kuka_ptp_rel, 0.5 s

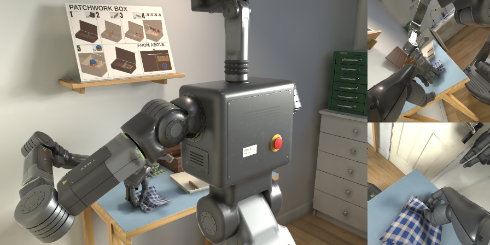R joints 68 9 -95 87 78 -49 -21, 350 134 15, 1 -5 -100, -13 99 -5, 0, tips 16 43 122, 23 58 125, 7 58 124, -10 43 56, -22 42 51. L joints 9 59 -2 105 -71 86 110, 342 302 131, 1 -24 -97, -3 97 -24, 20, tips 15 -29 124, 24 -64 125, 6 -65 125, -10 -40 66, -22 -39 59. Torso joints 321. Base. Camera -631 630 604, 79 -56 -26, -59 -81 -2

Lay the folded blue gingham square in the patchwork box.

R: PTP_REL {A1 1.70, A2 0.78, A3 1.12, A4 2.41, A5 0.54, A6 -1.70, A7 1.58}
R: SET_middle({middle_x -0.3, middle_y -0.9, middle_z 0.1})
